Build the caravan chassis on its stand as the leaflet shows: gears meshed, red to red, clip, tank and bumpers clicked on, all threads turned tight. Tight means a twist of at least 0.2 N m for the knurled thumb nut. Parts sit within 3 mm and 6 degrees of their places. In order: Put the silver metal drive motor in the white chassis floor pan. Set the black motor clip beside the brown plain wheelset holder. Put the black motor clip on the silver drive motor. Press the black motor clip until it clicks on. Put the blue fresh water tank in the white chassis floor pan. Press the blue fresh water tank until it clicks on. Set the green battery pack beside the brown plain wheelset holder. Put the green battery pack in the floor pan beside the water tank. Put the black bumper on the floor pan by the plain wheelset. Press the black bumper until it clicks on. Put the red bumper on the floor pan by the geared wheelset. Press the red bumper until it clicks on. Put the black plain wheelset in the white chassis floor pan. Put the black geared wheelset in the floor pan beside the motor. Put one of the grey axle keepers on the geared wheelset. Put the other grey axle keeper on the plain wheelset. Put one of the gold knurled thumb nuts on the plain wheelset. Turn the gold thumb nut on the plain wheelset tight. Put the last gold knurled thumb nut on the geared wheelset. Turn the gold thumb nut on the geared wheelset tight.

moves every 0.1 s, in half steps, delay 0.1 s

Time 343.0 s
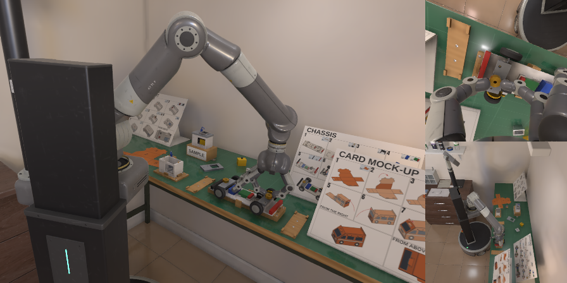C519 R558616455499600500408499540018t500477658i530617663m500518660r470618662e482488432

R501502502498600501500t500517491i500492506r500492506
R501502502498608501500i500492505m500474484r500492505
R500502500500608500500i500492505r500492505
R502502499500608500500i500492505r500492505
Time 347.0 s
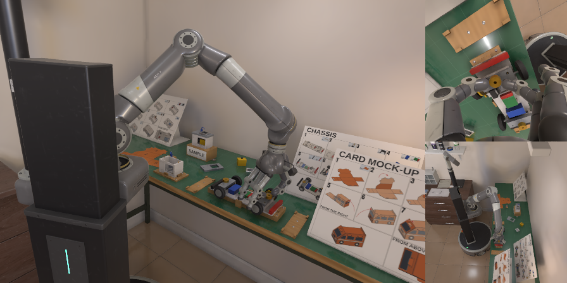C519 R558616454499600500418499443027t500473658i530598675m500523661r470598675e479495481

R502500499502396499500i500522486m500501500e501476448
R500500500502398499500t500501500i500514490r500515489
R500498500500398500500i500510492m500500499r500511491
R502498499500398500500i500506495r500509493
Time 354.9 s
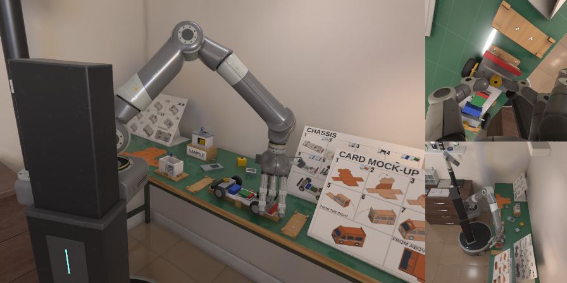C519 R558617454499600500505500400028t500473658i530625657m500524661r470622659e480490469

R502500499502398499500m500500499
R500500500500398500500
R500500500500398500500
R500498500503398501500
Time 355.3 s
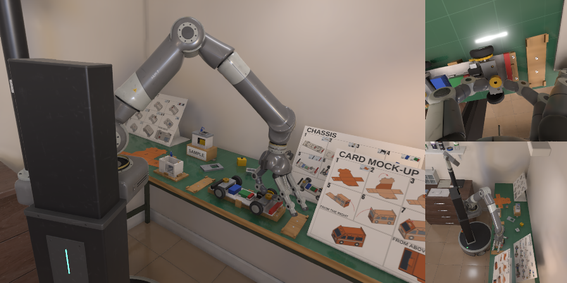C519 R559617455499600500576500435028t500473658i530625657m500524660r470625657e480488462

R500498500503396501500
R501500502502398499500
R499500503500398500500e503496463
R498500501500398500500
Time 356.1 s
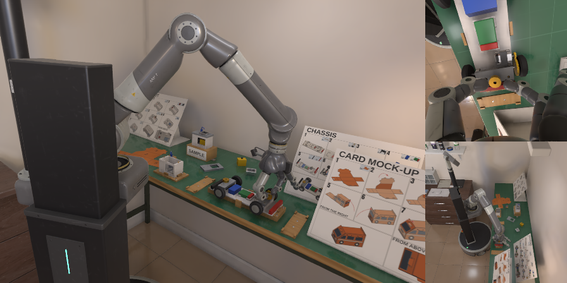C519 R559617455499600500562501578028t500473658i530625657m500524660r470625657e481487447

R500500500502404499500
R500500500502442499500
R499500498500482500500
hold
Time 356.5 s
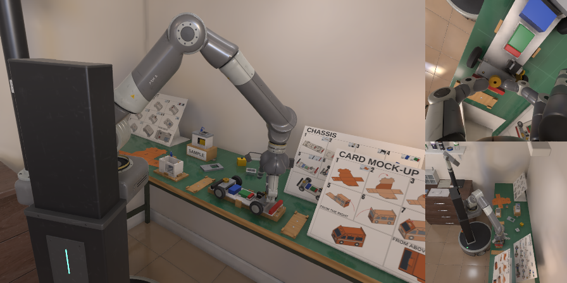C519 R559616455499600500511500599028t500473658i530625657m500524660r470625657e482487443

R500500500
Rt500504500m500496500
Rt500503500m500497500
Rt500504499i500499501m500494498r500497502
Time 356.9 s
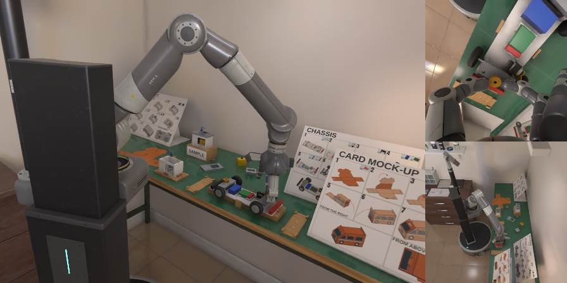C519 R559616455499600500511500599023t500476658i530625657m500522660r470625657e482487443

Rt500502500i500500499m500497500r500499500
Rt500499500m500496500r500501499
Ri500501499m500497501
Rt500498500m500496501
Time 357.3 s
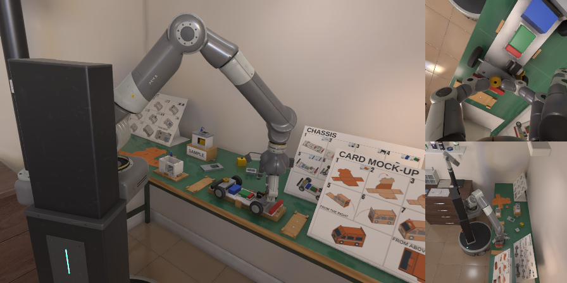C519 R559616455499600500511500599019t500476658i530621661m500518660r470625656e482487443

Rt500503499i500503497m500496498r500498502
Ri500501499m500497498r500495504
Rt500505499i500499500m500496498r500494505
R500500500500506500500i500499500m500494497r500494505
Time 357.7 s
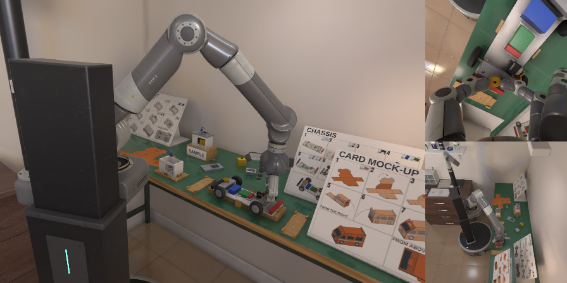C519 R559616455499600500511500599018t500476658i530619662m500518660r470621660e482487443

R500500500500544500500t500505498m500493497r500495504
R500502500500584500500t500505498i500502498m500492496r500495504
R500502500498602501500t500506498i500503497m500491496r500496503
R500502500498604501500i500503497m500490495r500496503
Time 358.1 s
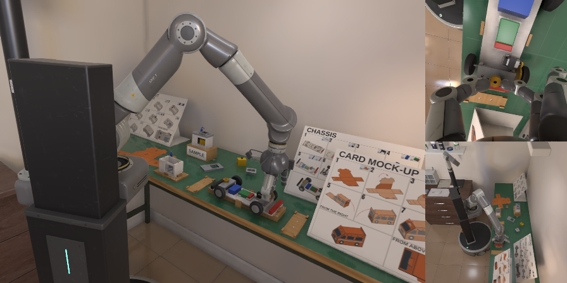C519 R559616455499600500561501579018t500477658i530614666m500518660r470615664e481487448

R500502500500604500500
R500502500500604500500t500507497i500504497m500489495r500497502
R500502500498602501500t500508496i500504497m500488494r500497502
R500502500498602501500e497502525
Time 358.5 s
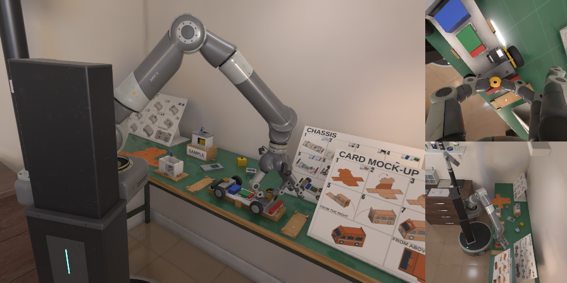C519 R559616455499600500599501511018t500477658i530614666m500518660r470612667e481488455

R498502501499604498500t500509496i500502498m500486493r500497502
R497500499499604498500
R497502499498602501500t500510495i500501499m500485492r500497502
R497502499498602501500
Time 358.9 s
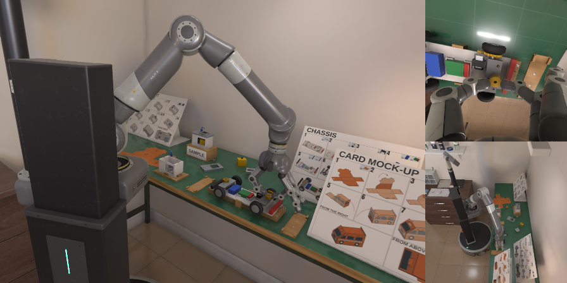C519 R559616454499600500577501436018t500477658i530611668m500518660r470609669e480488461

R498502501498602501500m500483491r500497502
R498502501498604501500
R498502501498604501500t500511494i500503498m500482490r500496502
R498502501497602499500
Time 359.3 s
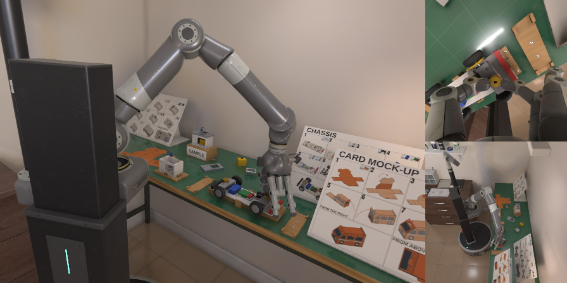C519 R559616454499600500507500400018t500477658i530611668m500518660r470606671e480491470

R498502501497602499500t500512494i500502499m500480489r500497502
R498502501498602501500e497514537
R498502501498604501500t500513493i500499501m500479488r500497501
R499502503498604501500
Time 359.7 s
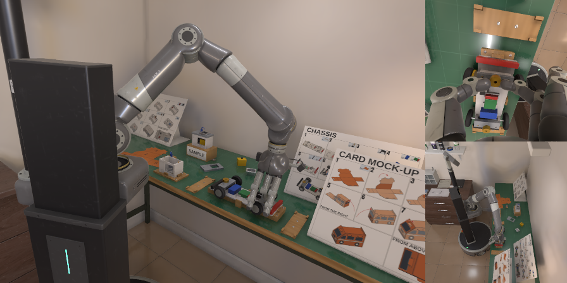C519 R558616454499600500432500426018t500477658i530612667m500518661r470603672e479494479

R499502503498602501500t500514492i500498501m500478486r500497501
R499502503498602501500
R499502503498602501500m500476485r500498502
R499502503498604501500
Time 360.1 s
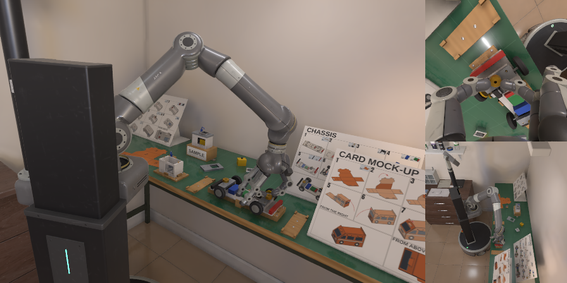C519 R558616455499600500400499497018t500477658i530606672m500518661r470600673e479500490

R499502503498604501500t500515491i500503498m500475484r500497502e500536545
R499500503498594501500
R501500502500558500500
Rt500516491i500503498m500474484r500497501
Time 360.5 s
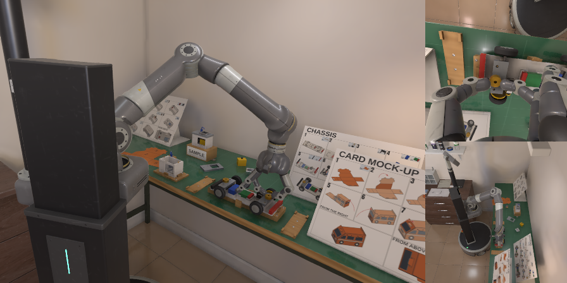C519 R558616455499600500419500559018t500477658i530606672m500518661r470598675e479507498

hold
hold
Rt500508496i500501499m500486493
R500502500t500500499i500501500m500499500r500502499e501510508
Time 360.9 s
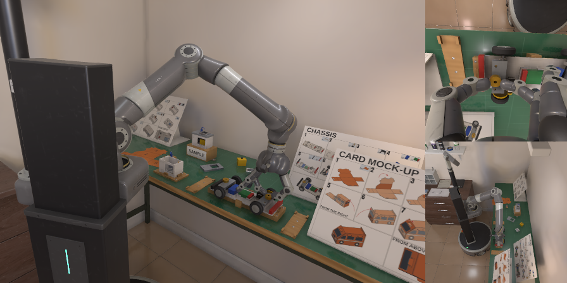C519 R558616455499600500420499559018t500477658i530605672m500518661r470595676e479507498

Rt500498500i500501500m500502500e502514510
Rt500497500m500503500
Rt500496500m500505500
Ri500505497m500506500r500508496
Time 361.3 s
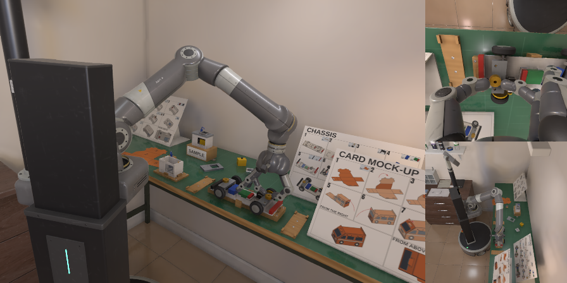C519 R558617455499600500419499559022t500475658i530605672m500521661r470597675e479509499

Rt500498500i500512491m500504500r500516491
Ri500509494r500516490
Ri500512490m500500499r500516489
Ri500510492r500513491
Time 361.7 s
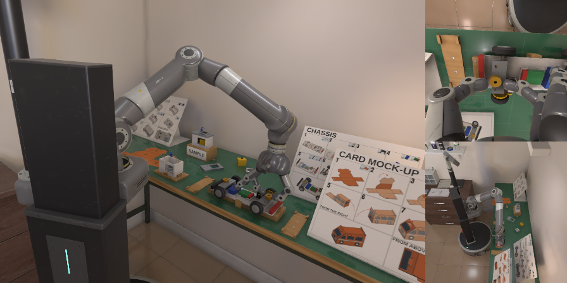C519 R558617455499600500419499559028t500473658i530616665m500524661r470614665e479509499

R497500499500478500500t500501500i500508493r500509493
R497500499500434500500i500505496r500506495
R499500498500406500500
R502498499502398499500i500503497
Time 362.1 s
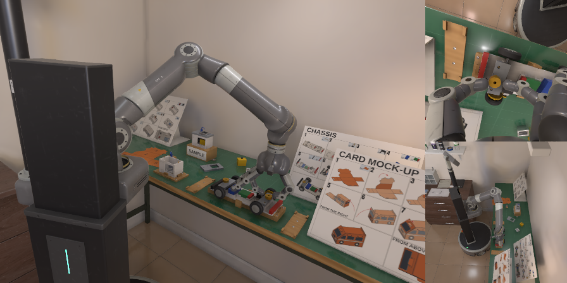C519 R558617455499600500402499520027t500474658i530623659m500524660r470624658e479504494

R502498499503396501500i500502498
R499498498500396500500
R499500498500398500500i500503497
R500500500502398499500i500503497
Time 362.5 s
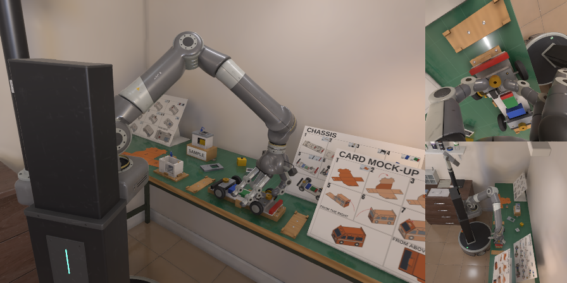C519 R558617454499600500418499443027t500474658i530623659m500524660r470624657e479497484

R502498499502396499500e503472447
R500498500502398499500
R500498500502398499500
R500500500501398502500
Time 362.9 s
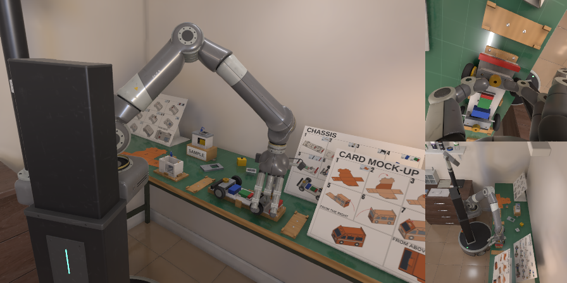C519 R558617454499600500485500401027t500474658i530622659m500524660r470624657e480491473

R502500499501398502500
R502500499502398499500
R500500500502398499500
R500500500502398499500
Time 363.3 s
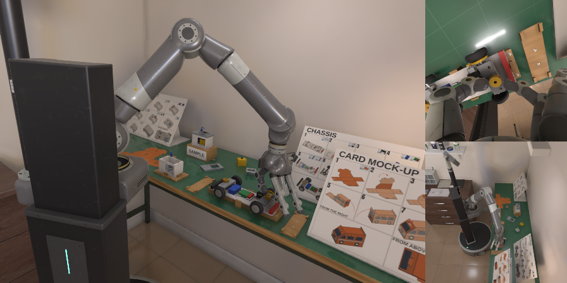C519 R559617454499600500561500420027t500474658i530622659m500524660r470624657e480489465

R501500502501396502500
R501498502500396500500
R501498502502398499500
R498500501503400501500
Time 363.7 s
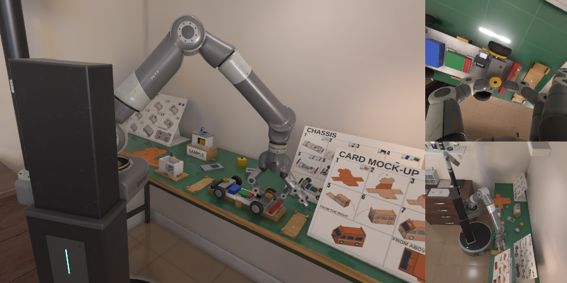C519 R559616455499600500599500489027t500474658i530622659m500524660r470624657e481488458

R500500500501398502500
R500500500500396500500
R498500501502396499500
R498500501503398501500e503498463
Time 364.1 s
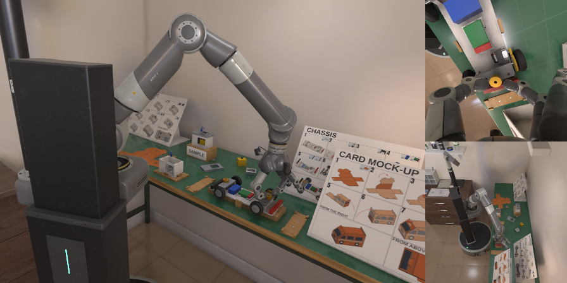C519 R559617455499600500577501564027t500474658i530622659m500524660r470624657e481487451

R500500500500398500500
R500500500500398500500
R498500501502422499500
R500500500502464499500
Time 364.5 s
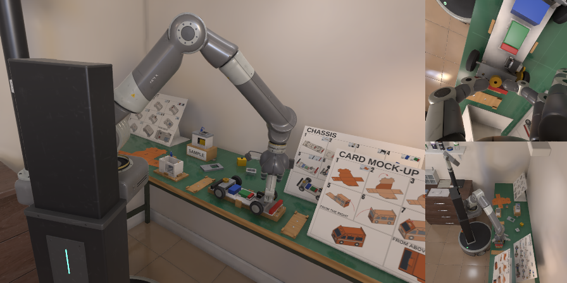C519 R558617455499600500514500599027t500474658i530622659m500524660r470624657e482487444

hold
hold
hold
Rt500505500i500502498m500495500
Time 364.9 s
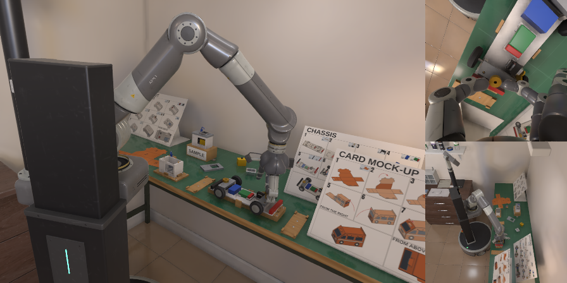C519 R559617455499600500511500599027t500474658i530622659m500524660r470624657e482487444

hold
Rm500495500
Rt500503500m500495500
Rt500498500m500495500
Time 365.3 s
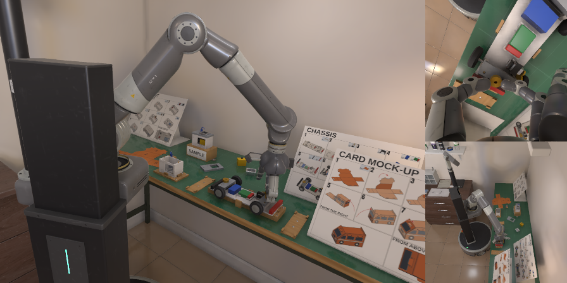C519 R559617455500600500511500599018t500478658i530621660m500519660r470624657e482487444

Rt500504497i500502498m500492496r500497502
Rt500508495i500498501m500486492r500493506
Ri500497503m500489493r500493506
R500500500498524501500t500510495i500497502m500486492r500492506
R500500500498566501500i500499501m500485492r500492506
